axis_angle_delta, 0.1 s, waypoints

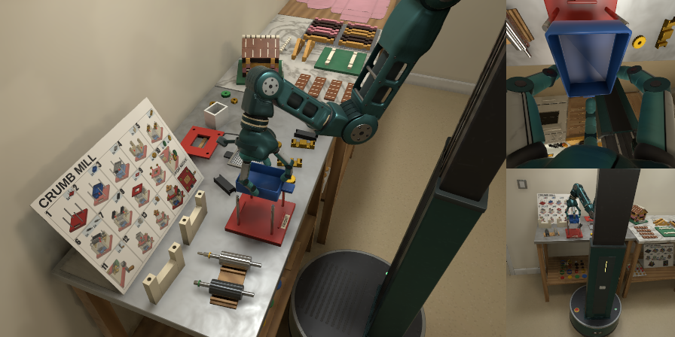R 300 227 1039, -28 -15 -95, -35 -90 25, 77, tips 0 -56 153, 45 26 152, -28 16 150. Base. Camera 32 837 1700, 33 -64 -69, -89 -46 0

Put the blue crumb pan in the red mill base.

position: 0.1 -0.2 -0.5; rotation: 0.02 -0.22 0.98 0.1; gripper: 6.3; thumb: -0.1 1.5 -0.1; index: -1.3 -1.6 -0.3; middle: 0.0 0.0 0.0
